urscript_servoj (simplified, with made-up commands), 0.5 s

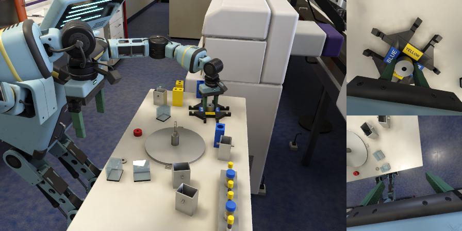R joints 23 123 29 105 129 -100 29, 381 -398 337, 0 0 -100, 0 -100 0, 110. L joints 118 29 -100 57 95 -83 -32, 654 277 32, 0 1 -100, -87 -50 0, 43. Torso joints 398. Base. Camera 695 -970 727, -15 84 -52, 98 18 1
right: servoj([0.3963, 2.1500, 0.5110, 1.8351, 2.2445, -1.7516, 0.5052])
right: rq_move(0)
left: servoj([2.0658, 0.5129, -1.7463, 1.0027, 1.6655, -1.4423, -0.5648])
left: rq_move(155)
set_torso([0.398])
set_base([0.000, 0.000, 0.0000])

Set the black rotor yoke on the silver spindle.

right: servoj([0.3969, 2.1461, 0.5085, 1.8390, 2.2419, -1.7505, 0.5060])
left: servoj([2.1675, 0.5163, -1.7535, 1.0847, 1.7128, -1.5111, -0.3907])
left: rq_move(175)
set_torso([0.399])
